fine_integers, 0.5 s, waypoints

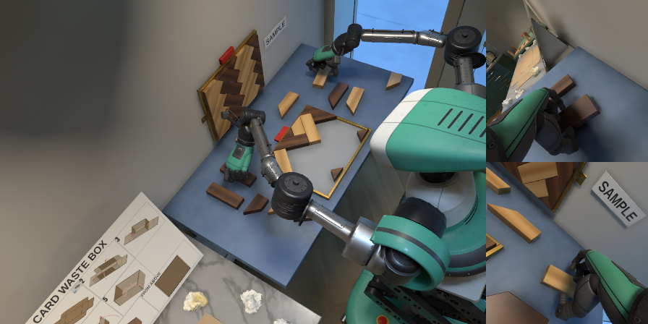R 636 -400 835, -1 -1 -100, 100 10 -1, 29, tips 16 16 107, 16 77 107, 6 43 74, -10 41 66, -21 39 60. L 668 119 811, 0 -1 -100, -2 -100 1, 22, tips 17 -21 107, 17 -72 107, 6 -44 71, -10 -40 63, -21 -39 57. Base. Camera 62 665 1990, 43 -41 -81, -81 -57 -14
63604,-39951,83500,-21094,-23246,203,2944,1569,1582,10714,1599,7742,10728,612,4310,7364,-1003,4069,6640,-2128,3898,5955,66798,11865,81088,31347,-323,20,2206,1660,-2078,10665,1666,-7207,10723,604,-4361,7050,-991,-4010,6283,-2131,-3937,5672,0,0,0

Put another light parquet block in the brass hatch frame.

64844,-42120,83051,-19869,-24399,7,2960,1519,1590,10703,1585,7745,10721,613,4311,7375,-1006,4074,6639,-2143,3942,5911,66291,11121,84785,31301,-1789,17,750,1827,-3766,10136,1966,-5509,10118,605,-4367,6502,-982,-4064,5772,-2093,-4027,5290,-3,-6,-1
